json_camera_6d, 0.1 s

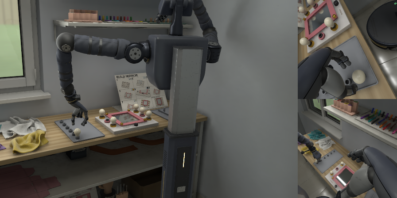R 100 -468 1757, -30 94 -17, -85 -19 49, 96, tips 15 -12 123, 21 106 124, 4 106 125, -13 107 122, -28 104 102. L -410 142 1727, -22 97 12, -72 -8 -69, 48, tips 16 -15 124, 24 -78 125, 6 -78 125, -10 -40 66, -22 -39 59. Base. Camera 1503, 5 -96 -28
{"right": {"position": [0.100, -0.468, 1.757], "rotation": [-0.432, -0.289, -0.855, -0.850, -0.186, 0.492], "gripper": 0.096, "thumb": [0.015, -0.012, 0.123], "index": [0.021, 0.106, 0.124], "middle": [0.004, 0.106, 0.125], "ring": [-0.013, 0.107, 0.122], "little": [-0.028, 0.104, 0.102]}, "left": {"position": [-0.410, 0.142, 1.727], "rotation": [0.658, 0.243, -0.713, -0.719, -0.080, -0.691], "gripper": 0.048, "thumb": [0.016, -0.015, 0.124], "index": [0.024, -0.078, 0.125], "middle": [0.006, -0.078, 0.125], "ring": [-0.010, -0.040, 0.066], "little": [-0.022, -0.039, 0.059]}, "base": [0.000, 0.000, 0.000]}

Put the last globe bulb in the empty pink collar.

{"right": {"position": [0.100, -0.468, 1.756], "rotation": [-0.432, -0.288, -0.855, -0.850, -0.186, 0.492], "gripper": 0.096, "thumb": [0.015, -0.012, 0.123], "index": [0.021, 0.106, 0.124], "middle": [0.004, 0.106, 0.125], "ring": [-0.013, 0.107, 0.122], "little": [-0.028, 0.104, 0.102]}, "left": {"position": [-0.414, 0.154, 1.719], "rotation": [0.712, 0.237, -0.661, -0.668, -0.064, -0.742], "gripper": 0.047, "thumb": [0.016, -0.015, 0.124], "index": [0.024, -0.078, 0.125], "middle": [0.006, -0.078, 0.125], "ring": [-0.010, -0.040, 0.066], "little": [-0.021, -0.039, 0.059]}, "base": [0.000, 0.000, 0.000]}
